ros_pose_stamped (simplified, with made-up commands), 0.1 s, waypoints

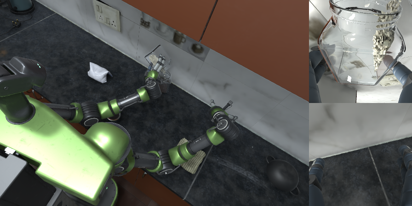R 597 -609 1084, 76 -31 -58, -38 -93 0, 126, tips 0 -75 146, 12 74 147, -12 74 147. L 758 -165 1075, 97 13 20, 10 52 -85, 85, tips 0 50 145, 12 -52 147, -12 -52 147. Camera -123 -361 1942, 56 9 -82, 37 -92 15
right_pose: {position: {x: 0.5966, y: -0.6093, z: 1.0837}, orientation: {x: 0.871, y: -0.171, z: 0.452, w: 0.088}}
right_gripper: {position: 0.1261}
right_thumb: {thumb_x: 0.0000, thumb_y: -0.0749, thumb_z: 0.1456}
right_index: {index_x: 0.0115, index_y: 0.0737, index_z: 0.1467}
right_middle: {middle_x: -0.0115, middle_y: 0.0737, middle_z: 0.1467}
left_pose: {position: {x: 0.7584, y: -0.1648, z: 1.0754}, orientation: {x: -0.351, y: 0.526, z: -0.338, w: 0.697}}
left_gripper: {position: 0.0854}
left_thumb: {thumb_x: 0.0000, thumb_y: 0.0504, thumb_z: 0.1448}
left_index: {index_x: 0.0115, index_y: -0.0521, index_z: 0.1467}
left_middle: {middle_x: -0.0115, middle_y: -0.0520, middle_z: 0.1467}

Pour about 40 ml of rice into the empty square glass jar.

right_pose: {position: {x: 0.5971, y: -0.6090, z: 1.0829}, orientation: {x: 0.871, y: -0.170, z: 0.452, w: 0.088}}
right_thumb: {thumb_x: 0.0000, thumb_y: -0.0748, thumb_z: 0.1456}
right_index: {index_x: 0.0115, index_y: 0.0736, index_z: 0.1468}
right_middle: {middle_x: -0.0115, middle_y: 0.0736, middle_z: 0.1468}
left_pose: {position: {x: 0.7539, y: -0.1861, z: 1.0862}, orientation: {x: -0.251, y: 0.546, z: -0.278, w: 0.750}}
left_gripper: {position: 0.0705}
left_thumb: {thumb_x: 0.0000, thumb_y: 0.0131, thumb_z: 0.1386}
left_index: {index_x: 0.0115, index_y: -0.0240, index_z: 0.1447}
left_middle: {middle_x: -0.0115, middle_y: -0.0239, middle_z: 0.1447}
